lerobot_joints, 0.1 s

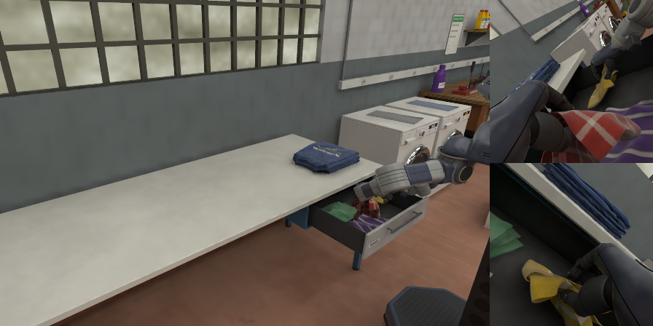R joints 46 54 -129 98 -29 -66 108, 495 -104 702, 48 1 -88, 88 4 48, 2, tips 16 38 124, 21 56 125, 4 54 125, -13 51 122, -28 51 109. L joints 73 91 -129 105 10 23 55, 422 170 808, 22 -38 -90, -45 78 -44, 0, tips 16 -43 122, 21 -59 126, 4 -58 124, -12 -54 122, -28 -55 109. Torso joints 490. Base. Camera -324 1504 1611, 72 -57 -40, -62 -79 0
{"right_j1.pos": 45.6, "right_j2.pos": 54.1, "right_j3.pos": -129.2, "right_j4.pos": 98.1, "right_j5.pos": -29.1, "right_j6.pos": -66.5, "right_j7.pos": 107.8, "right_grip.pos": 2, "right_thumb_x.pos": 15.7, "right_thumb_y.pos": 37.9, "right_thumb_z.pos": 123.8, "right_index_x.pos": 20.7, "right_index_y.pos": 55.9, "right_index_z.pos": 125.5, "right_middle_x.pos": 4.0, "right_middle_y.pos": 54.5, "right_middle_z.pos": 124.8, "right_ring_x.pos": -12.6, "right_ring_y.pos": 50.9, "right_ring_z.pos": 122.3, "right_little_x.pos": -27.9, "right_little_y.pos": 51.3, "right_little_z.pos": 108.9, "left_j1.pos": 72.6, "left_j2.pos": 90.6, "left_j3.pos": -129.3, "left_j4.pos": 104.9, "left_j5.pos": 10.5, "left_j6.pos": 23.1, "left_j7.pos": 55.4, "left_grip.pos": 0, "left_thumb_x.pos": 16.3, "left_thumb_y.pos": -43.2, "left_thumb_z.pos": 121.8, "left_index_x.pos": 20.8, "left_index_y.pos": -58.8, "left_index_z.pos": 125.6, "left_middle_x.pos": 4.4, "left_middle_y.pos": -58.4, "left_middle_z.pos": 124.4, "left_ring_x.pos": -12.2, "left_ring_y.pos": -54.0, "left_ring_z.pos": 122.0, "left_little_x.pos": -27.8, "left_little_y.pos": -55.0, "left_little_z.pos": 109.5, "t1.pos": 489.9, "forward.pos": 0.0, "left.pos": 0.0, "turn_left.pos": 0.0}

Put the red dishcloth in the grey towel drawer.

{"right_j1.pos": 45.0, "right_j2.pos": 54.1, "right_j3.pos": -127.4, "right_j4.pos": 97.9, "right_j5.pos": -23.9, "right_j6.pos": -65.8, "right_j7.pos": 105.3, "right_grip.pos": 0, "right_thumb_x.pos": 17.0, "right_thumb_y.pos": 56.4, "right_thumb_z.pos": 116.6, "right_index_x.pos": 20.0, "right_index_y.pos": 43.7, "right_index_z.pos": 120.8, "right_middle_x.pos": 4.2, "right_middle_y.pos": 50.3, "right_middle_z.pos": 122.9, "right_ring_x.pos": -12.1, "right_ring_y.pos": 49.9, "right_ring_z.pos": 121.2, "right_little_x.pos": -28.0, "right_little_y.pos": 51.2, "right_little_z.pos": 108.9, "left_j1.pos": 72.6, "left_j2.pos": 90.6, "left_j3.pos": -129.3, "left_j4.pos": 104.9, "left_j5.pos": 10.5, "left_j6.pos": 23.1, "left_j7.pos": 55.4, "left_grip.pos": 0, "left_thumb_x.pos": 17.4, "left_thumb_y.pos": -54.6, "left_thumb_z.pos": 117.2, "left_index_x.pos": 20.2, "left_index_y.pos": -47.1, "left_index_z.pos": 121.4, "left_middle_x.pos": 4.7, "left_middle_y.pos": -55.3, "left_middle_z.pos": 123.5, "left_ring_x.pos": -12.9, "left_ring_y.pos": -54.1, "left_ring_z.pos": 121.3, "left_little_x.pos": -27.7, "left_little_y.pos": -55.0, "left_little_z.pos": 109.5, "t1.pos": 489.9, "forward.pos": 0.0, "left.pos": -0.1, "turn_left.pos": 0.0}
